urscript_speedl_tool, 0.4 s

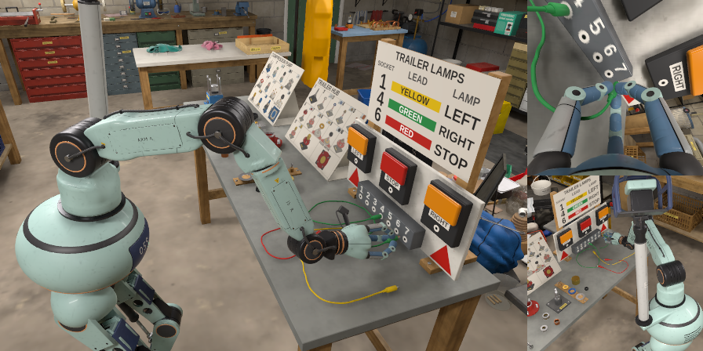R 340 655 795, 93 19 32, 37 -49 -79, 6, tips 0 -12 146, 8 4 145, -11 7 147. Base. Camera 1545, 0 50 87, 100 -1 0

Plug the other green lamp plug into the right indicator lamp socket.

speedl(in_tool([0.057, 0.172, -0.018, -0.03, 0.03, 0.01]), a=5)
rq_move(238)
set_thumb([-0.003, 0.006, -0.006])
set_index([-0.007, -0.002, -0.007])
set_middle([0.005, -0.005, -0.006])
set_base([0.000, 0.000, 0.000])
